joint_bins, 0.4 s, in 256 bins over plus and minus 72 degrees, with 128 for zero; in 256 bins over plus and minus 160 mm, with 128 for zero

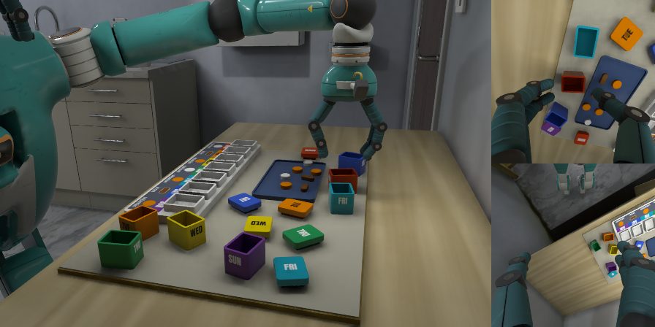R joints 153 54 -77 99 131 -101 -6, 370 -36 307, 0 0 -100, 0 100 0, 126, tips 0 -75 146, 12 74 147, -12 74 147. L joints 113 83 -84 69 -77 91 -129, 577 459 90, 0 0 -100, -76 -65 0, 57, tips 0 38 146, 12 -36 146, -12 -36 146. Torso joints 384. Base. Camera 923 -162 310, -65 69 -33, 73 68 -3

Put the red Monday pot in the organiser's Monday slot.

128 128 128 128 128 128 128 255 128 128 128 128 128 128 128 128 128 123 129 128 131 128 123 128 116 128 128 128 128 128 128 128 128 128 128 128 128 128
